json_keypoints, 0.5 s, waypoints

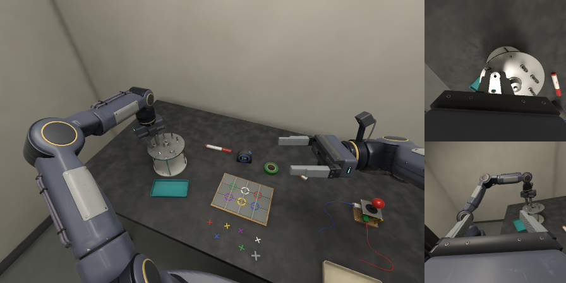R 400 -58 380, -22 97 -7, 95 20 -22, 110. L 539 435 139, -1 0 -100, 81 -59 -1, 22. Camera 51 25 722, 69 21 -70, 29 -96 0
{"right": {"points": [426.5, -174.4, 388.7, 338.0, -70.7, 394.9, 461.9, -44.6, 365.6]}, "left": {"points": [539.9, 435.0, 259.4, 555.8, 423.2, 139.3, 522.2, 447.6, 139.6]}}

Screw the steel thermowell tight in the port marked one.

{"right": {"points": [426.9, -174.3, 388.5, 338.4, -70.6, 394.7, 462.3, -44.5, 365.6]}, "left": {"points": [541.4, 434.7, 260.3, 543.3, 425.2, 140.2, 539.5, 444.9, 140.3]}}
